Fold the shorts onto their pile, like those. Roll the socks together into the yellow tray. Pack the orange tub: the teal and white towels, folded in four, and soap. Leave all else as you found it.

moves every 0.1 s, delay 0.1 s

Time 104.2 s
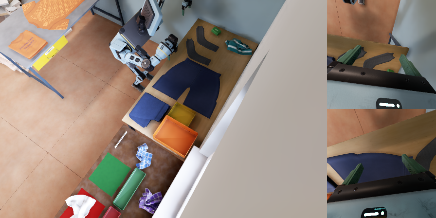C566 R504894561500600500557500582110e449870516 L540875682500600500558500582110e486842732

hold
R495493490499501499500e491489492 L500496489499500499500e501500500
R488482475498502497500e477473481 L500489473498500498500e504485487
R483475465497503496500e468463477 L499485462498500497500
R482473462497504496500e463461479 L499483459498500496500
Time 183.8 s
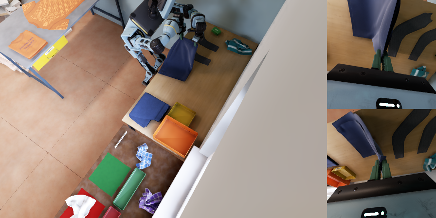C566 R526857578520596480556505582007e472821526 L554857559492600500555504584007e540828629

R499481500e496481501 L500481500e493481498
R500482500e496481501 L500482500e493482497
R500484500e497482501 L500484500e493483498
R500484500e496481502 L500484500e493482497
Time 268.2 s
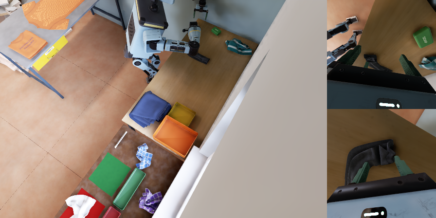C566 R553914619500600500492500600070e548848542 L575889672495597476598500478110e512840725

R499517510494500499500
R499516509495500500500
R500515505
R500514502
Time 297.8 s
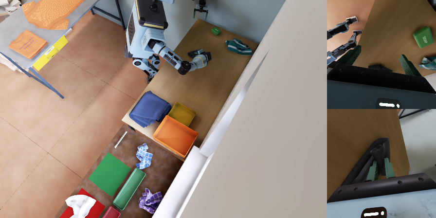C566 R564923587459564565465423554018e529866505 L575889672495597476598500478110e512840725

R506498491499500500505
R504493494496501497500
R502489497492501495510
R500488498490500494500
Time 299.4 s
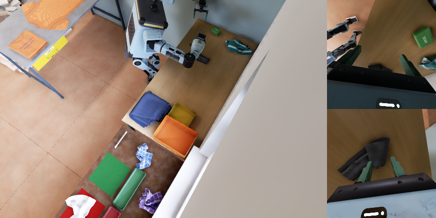C566 R561911592489598516439481577050e538848512 L575889672495597476598500478110e512840725

R493495511488497491500
R496497507493498495500
hold
R500500500500500500500
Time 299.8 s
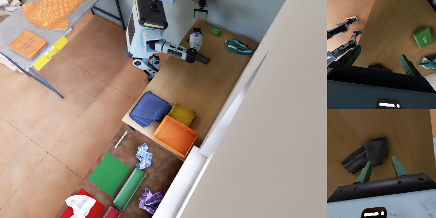C566 R559909596501600500435500576055e542844521 L575889672495597476598500478110e512840725

hold
R500500500
hold
hold
R500505500497505499500
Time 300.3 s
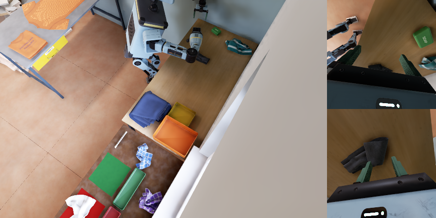C566 R559909596501600500435500576055e543844521 L575889672495597476598500478110e512840725

R499510500495510497497
R499512500494512497500
R499512500494512497500e504502511
R499512499494512497500e504501512
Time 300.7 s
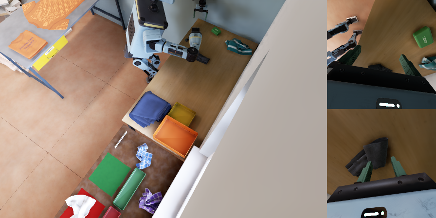C566 R559913596504600492447508584052e544846524 L575889672495597476598500478110e512840725

R500511500495512497500
R500511500495512497500
R499511500495510497497
R499512499496506498500
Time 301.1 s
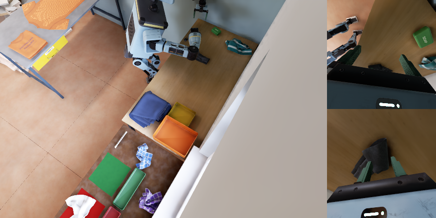C566 R558918596506598483463518591052e545847529 L575889672495597476598500478110e512840725

R499514500
R500515500
R500514500
R500514500
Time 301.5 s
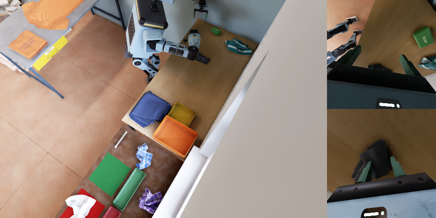C566 R558924596506598481467520592049e546850532 L575889672495597476598500478110e512840725

R500513500
R500508500
hold
hold
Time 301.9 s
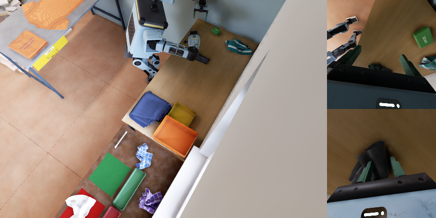C566 R558928596507598481467520592049e545853533 L575889672495597476598500478110e512840725

hold
R500503500501501500500
hold
hold
R500502499
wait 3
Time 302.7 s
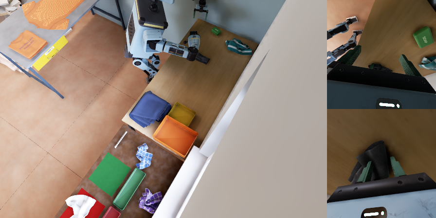C566 R558929596507598481467520592049e545853532 L575889672495597476598500478110e512840725

R500502500
hold
R500502499500500500496
hold
R500502499499500500495
R500502498
R500502499499500500495
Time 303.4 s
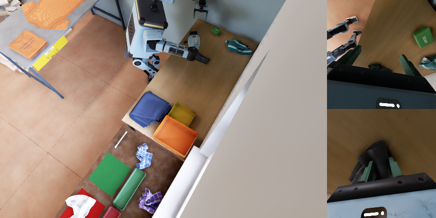C566 R558929596507598480468521592042e545853533 L575889672495597476598500478110e512840725

R500501499499500499500
R500501499499500500493
R500502498499500500500
R501502499499500500496
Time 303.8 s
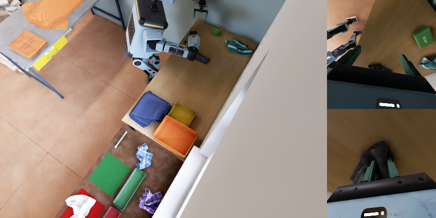C566 R558929595508597478468524592031e545853533 L575889672495597476598500478110e512840725

R501501499499500500500
R500501498499500500494
R500501498499500500500
R501501499499500500494
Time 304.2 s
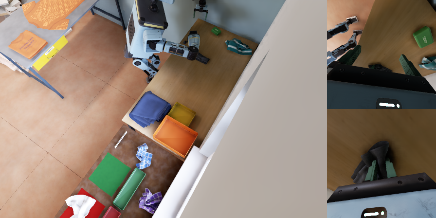C566 R559928594509597476468526591023e546853534 L575889672495597476598500478110e512840725

R501501498499500499500
R501502498499500499494
R501502498499500500500
R501501499498500500492
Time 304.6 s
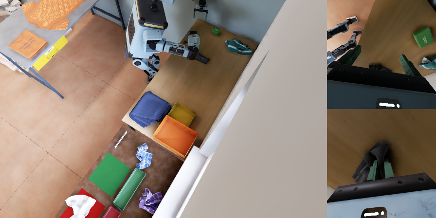C566 R559928594510596474468528591016e546853534 L575889672495597476598500478110e512840725

R501501499499500500492
R500503499500500500494
R500502499500500500494
R500502500500500500495
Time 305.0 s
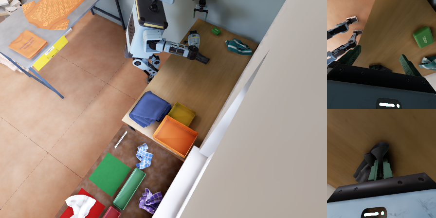C566 R559928593510596472468530590011e546853535 L575889672495597476598500478110e512840725

hold
hold
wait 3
R495502503
R490502506
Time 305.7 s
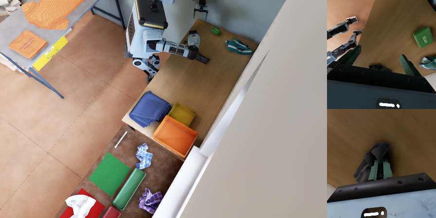C566 R559928593510595472468530590011e546853535 L575889672495597476598500478110e512840725

R487502507
R486502507
R486502507
R487502508
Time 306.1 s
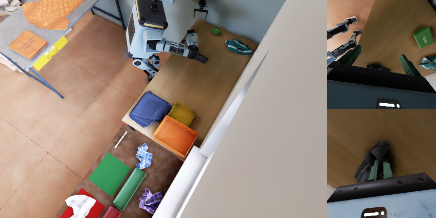C566 R554928597511595472468530590011e546853537 L575889672495597476598500478110e512840725

R487502508
R486502507
R486502507
R486501508
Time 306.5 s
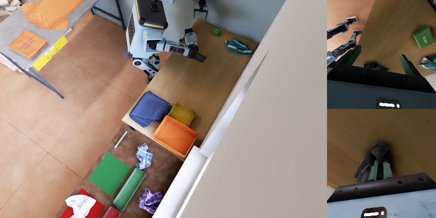C566 R548928600511595472469530590011e546855540 L575889672495597476598500478110e512840725

R487501508
R488502507
R492502504
hold
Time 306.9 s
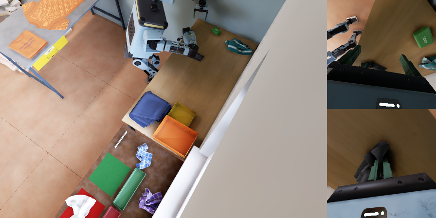C566 R543928603511595472468530590011e547856543 L575889672495597476598500478110e512840725

hold
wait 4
R500497500507499503500
R500493500513497506500
R501492499514497506500e496495469
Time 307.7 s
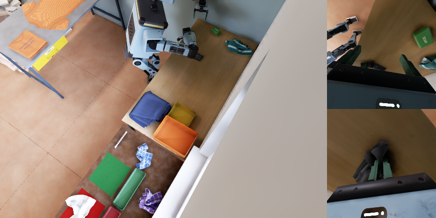C566 R543926603508597479467523591011e546856541 L575889672495597476598500478110e512840725

R501491499514497506500e494495469
R501490500515497506500e492497469
R501490500514496506500
R503493498512494507500
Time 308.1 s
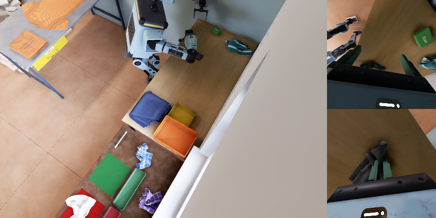C566 R543922602500600500461500592010e544854527 L575889672495597476598500478110e512840725

R506494496511492507500
R506495495511491507500
R506495495510491506500
R506495496510491506500
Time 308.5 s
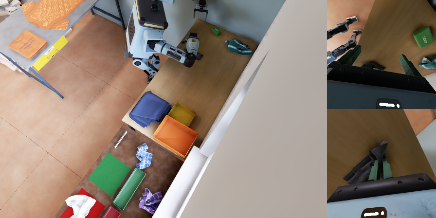C566 R546920601488598516451480585010e539855517 L575889672495597476598500478110e512840725

R506495496510491507500
R506495495510491507500
R506495495510491506500
R506495495510491506500
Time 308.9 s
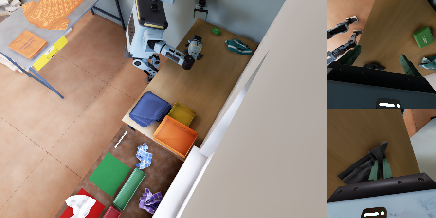C566 R548917599476593528443463573010e536856511 L575889672495597476598500478110e512840725

R505496495509492506500
R503497497506495504500
hold
hold
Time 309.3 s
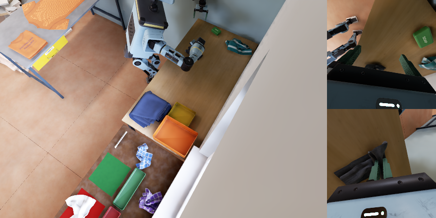C566 R550916597466587536440451563010e534857509 L575889672495597476598500478110e512840725

hold
hold
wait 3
R505504496502495504500
R510507493505490508500
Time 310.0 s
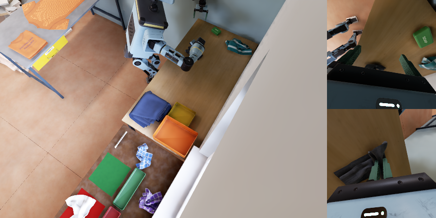C566 R550916597466587535440451563010e534858509 L575889672495597476598500478110e512840725

R512508492507489510500
R512507492507489510500
R512507492507489510500
R511507492507488509500
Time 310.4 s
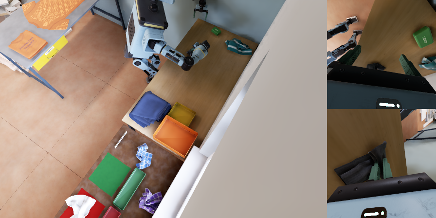C566 R555919594449578536439438548010e536862514 L575889672495597476598500478110e512840725

R512507491507488509500
R511506492506490509500
R506504495504494505500
hold
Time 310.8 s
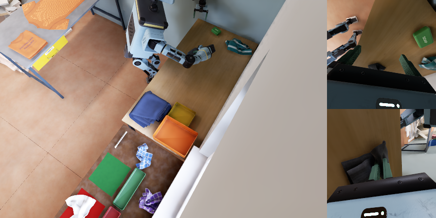C566 R560922590433566534442425531010e539866524 L575889672495597476598500478110e512840725

R500500500500499500500
hold
hold
R501500499500501500514
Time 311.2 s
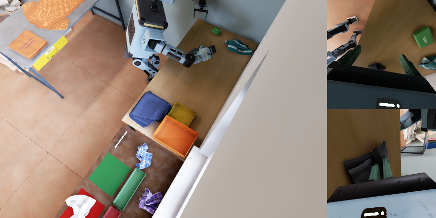C566 R560922590431564533442424529010e539867525 L575889672495597476598500478110e512840725

R502500499501501500512
R502500499
R502500499
R504499498
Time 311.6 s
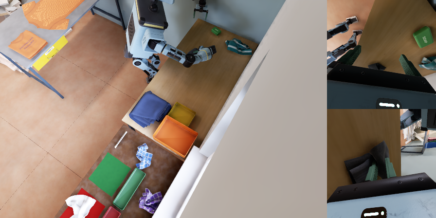C566 R561922589431564534443423529022e539867525 L575889672495597476598500478110e512840725

R507498496
R508497495
R508498495e503494503
R509498495
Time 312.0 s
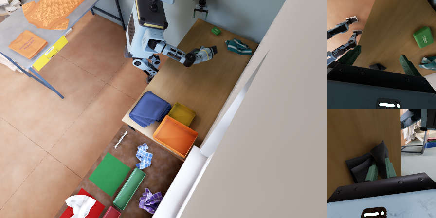C566 R564921588431564534443423529022e540866526 L575889672495597476598500478110e512840725

R509497495
R508498496
R508497496499500498506
R505491497496500493500
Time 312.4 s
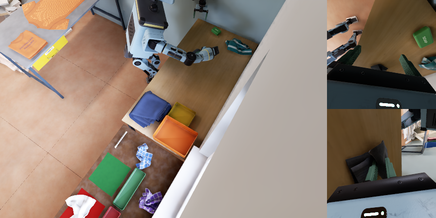C566 R567920586431564534443423529022e541865528 L575889672495597476598500478110e512840725

R503484498493500487505
R502481499493500484500
R501481499493500485504
R496487502493500486500
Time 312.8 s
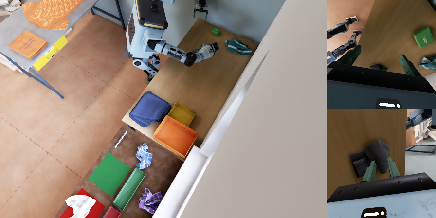C566 R569914585443577528431437534033e541858521 L575889672495597476598500478110e512840725

R492494506493501486505
R490496507493501486500
R490496506493501486504
R491496506493502487500e500487495
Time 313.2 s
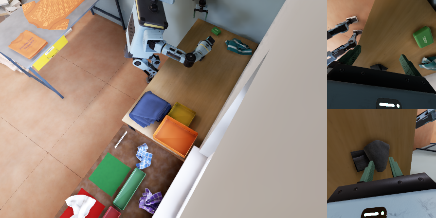C566 R566910587462591519419458541042e539853515 L575889672495597476598500478110e512840725

R491496507493502487505
R490495507493501487500
R490495506493501487504
R490495506493501486500
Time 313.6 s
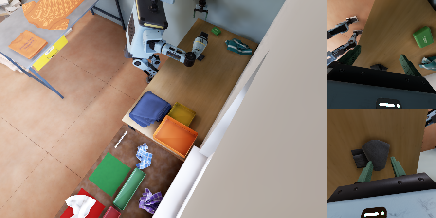C566 R562909589483598509414480547051e539848514 L575889672495597476598500478110e512840725

R491495506493501487500
R495496504496501492500
hold
hold
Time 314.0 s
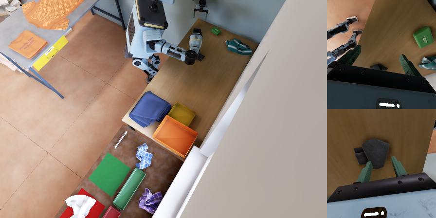C566 R559906592501600501413500549055e541845516 L575889672495597476598500478110e512840725

hold
R500506500496505497500
R500512501493510494500
R501514502493512492500
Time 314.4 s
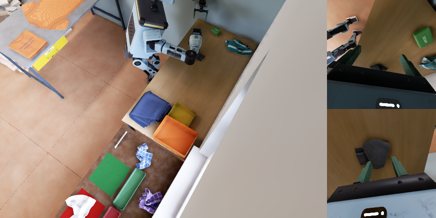C566 R559907592503600498414503552055e541845517 L575889672495597476598500478110e512840725

R501513502493512492500
R500513501493512492500
R501512501493512492500
R501512501493511492500e506502520
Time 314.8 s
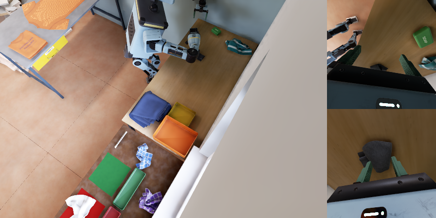C566 R559913592513598486427519565055e544847524 L575889672495597476598500478110e512840725

R500512502493511492500
R500513501496507495500
R500514500
R500514499
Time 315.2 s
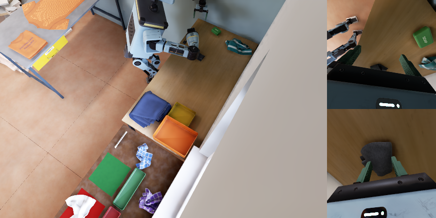C566 R559919593520595475440532573055e546849531 L575889672495597476598500478110e512840725

R500515500
R500515500
R499513500
R500507500
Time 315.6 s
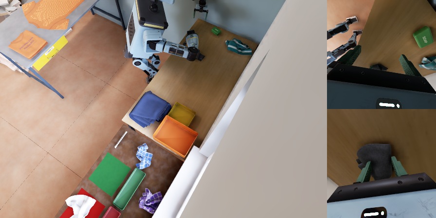C566 R559925593520595475440532573055e545853532 L575889672495597476598500478110e512840725

R500503500
hold
hold
hold
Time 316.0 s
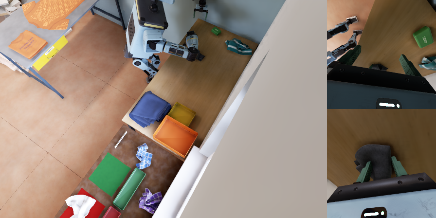C566 R559927593520595475440532573055e545854532 L575889672495597476598500478110e512840725

hold
hold
R500500500
hold
R500502500
R501503500
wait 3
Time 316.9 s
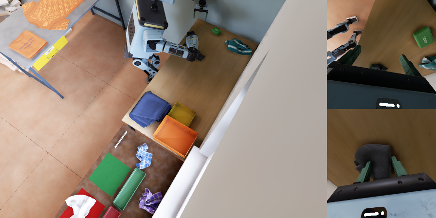C566 R560928593520595475440532573055e545855532 L575889672495597476598500478110e512840725

R500502500500501500500
hold
R500502500500500500500
hold
R500502499500500500494
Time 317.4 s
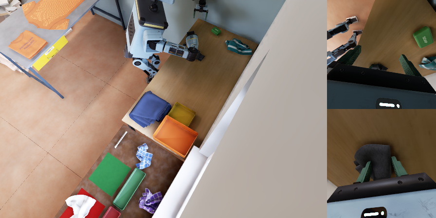C566 R560928593520594474441533573055e545855533 L575889672495597476598500478110e512840725

R500502499499500500500
R501501499499500500495
R501501498499500499500
R501501498499500499494
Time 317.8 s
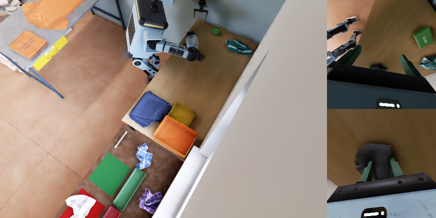C566 R560928593521594473441534573045e545855533 L575889672495597476598500478110e512840725

R501501498
R501501498499500500494
R501501498499500499500
R501501498499500499494
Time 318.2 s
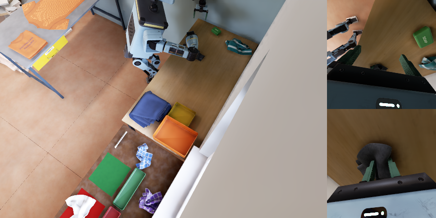C566 R560928592523593472441536572034e545855533 L575889672495597476598500478110e512840725

R501501498
R501501498499500500494
R502501498498500499500
R502502498498500499494
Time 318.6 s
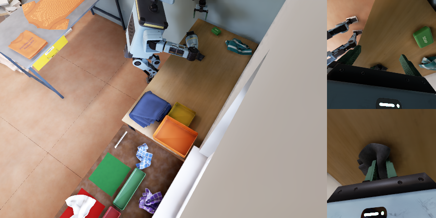C566 R561928591524592470442538572024e545854533 L575889672495597476598500478110e512840725

R502501498
R502501498499500499493
R502501498
R501501498499500499492
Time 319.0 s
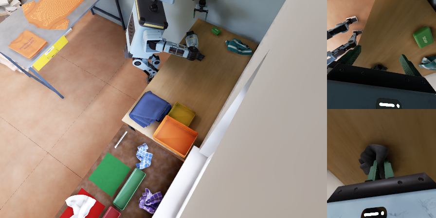C566 R561927591525591468443541571015e546854534 L575889672495597476598500478110e512840725

R501501498499500500492
R501502499500500500494
R501502499500500500494
R501502499500500500495
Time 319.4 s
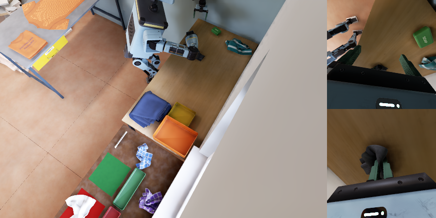C566 R562927590526591467443542570011e546854534 L575889672495597476598500478110e512840725

hold
hold
hold
R500502499
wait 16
R496502502
R491502506
R488502508
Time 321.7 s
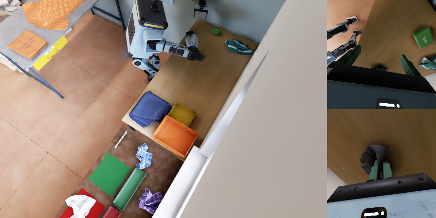C566 R561927591527591467443542571011e546854535 L575889672495597476598500478110e512840725

R488502509
R488502509
R487502509
R487502509
